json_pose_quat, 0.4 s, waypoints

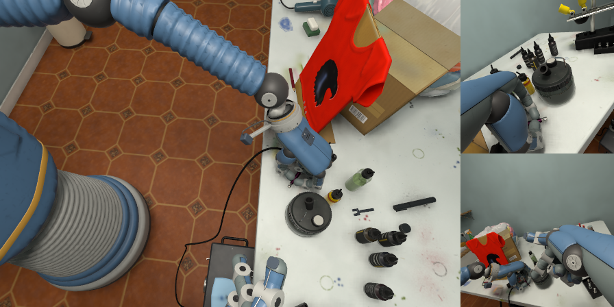R 809 -109 306, -3 82 -57, 100 5 2, 0, tips 98 133 144, 31 82 200, 10 70 120, -18 65 106. L 959 159 3, -6 -15 -99, -93 37 0, 0, tips 27 -61 174, 33 -87 178, 11 -72 102, -19 -69 90. Camera 817 -108 748, -8 41 -91, 99 12 -3
{"right": {"position": [0.809, -0.109, 0.306], "rotation": [0.327, -0.608, -0.645, -0.327], "gripper": 0.000, "thumb": [0.098, 0.133, 0.144], "index": [0.031, 0.082, 0.200], "middle": [0.010, 0.070, 0.120], "ring": [-0.018, 0.065, 0.106]}, "left": {"position": [0.959, 0.159, 0.003], "rotation": [0.064, 0.559, -0.826, 0.045], "gripper": 0.000, "thumb": [0.027, -0.061, 0.174], "index": [0.033, -0.087, 0.178], "middle": [0.011, -0.072, 0.102], "ring": [-0.019, -0.069, 0.090]}}

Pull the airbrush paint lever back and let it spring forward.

{"right": {"position": [0.810, -0.107, 0.306], "rotation": [0.327, -0.608, -0.645, -0.326], "thumb": [0.049, 0.074, 0.130], "index": [0.026, 0.081, 0.198], "ring": [-0.018, 0.065, 0.107]}, "left": {"position": [0.959, 0.158, 0.003], "rotation": [0.064, 0.559, -0.825, 0.046], "thumb": [0.030, -0.075, 0.168], "index": [0.036, -0.073, 0.170], "middle": [0.011, -0.071, 0.102], "ring": [-0.019, -0.068, 0.091]}}
